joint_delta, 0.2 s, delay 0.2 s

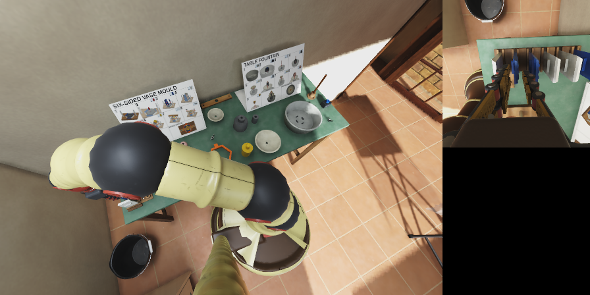R joints -67 25 27 81 0 46 -32, 274 588 141, 0 1 -100, 99 16 0, 23. Torso joints 255. Camera 32 184 903, 40 -11 -91, -26 -97 1

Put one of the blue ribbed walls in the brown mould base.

R501523515496500466503500
